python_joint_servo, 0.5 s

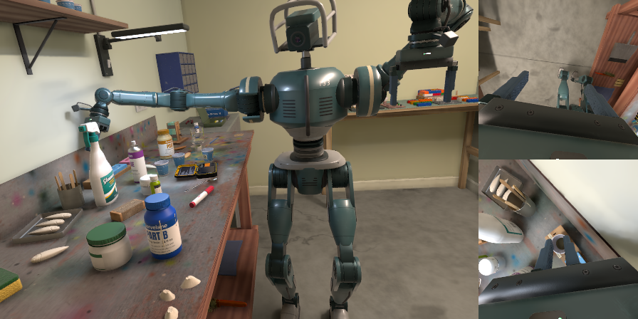R joints 78 101 -66 49 101 -76 -29, 278 -814 148, 49 -15 -86, -39 -92 -7, 21. L joints -22 139 37 98 134 -88 33, 416 274 270, 0 0 -100, 0 -100 0, 110. Torso joints 382. Base. Camera 1256 0 392, -93 -22 -29, -20 97 -10
right.servo_j([1.369, 1.759, -1.156, 0.847, 1.767, -1.319, -0.502])
right.gripper.move(0.021)
left.servo_j([-0.389, 2.419, 0.650, 1.713, 2.342, -1.540, 0.574])
left.gripper.move(0.110)
torso.move(0.382)
base.move(0.000, 0.000, 0.000)

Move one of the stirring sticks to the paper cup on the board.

right.servo_j([1.361, 1.564, -1.061, 0.796, 1.613, -1.264, -0.355])
